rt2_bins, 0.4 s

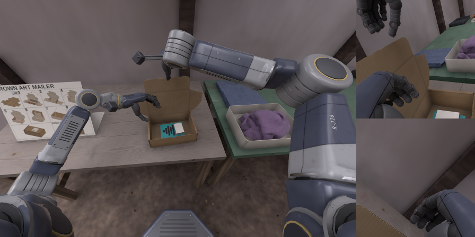R 612 49 354, 36 7 -93, 91 18 37, 35, tips 15 22 124, 21 72 125, 4 72 126, -12 73 122, -28 75 109. L 513 119 218, 1 -49 -87, -73 59 -34, 64, tips 16 -7 124, 21 -86 125, 4 -86 126, -12 -87 121, -28 -89 109. Base. Head 0 48. Camera 113 2 625, 67 0 -75, 0 -100 0

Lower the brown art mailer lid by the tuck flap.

0 134 131 120 128 128 127 160 128 128 128 128 128 128 128 128 128 128 128 128 128 128 128 129 204 126 66 167 214 86 128 128 128 128 128 128 128 128 128 128 128 128 128 128 128 128 128 128 128 128
